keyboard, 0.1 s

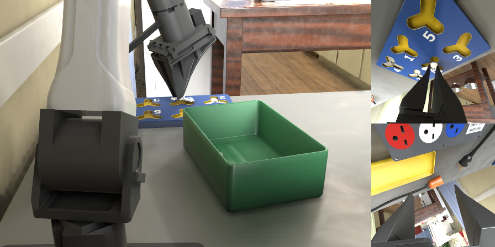R 564 152 569, -43 75 50, -90 -31 -30, 75. L -19 233 715, 31 93 21, -56 1 83, 11. Camera 267, -1 38 93, 100 1 0

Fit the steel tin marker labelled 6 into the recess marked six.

L> f1 x10
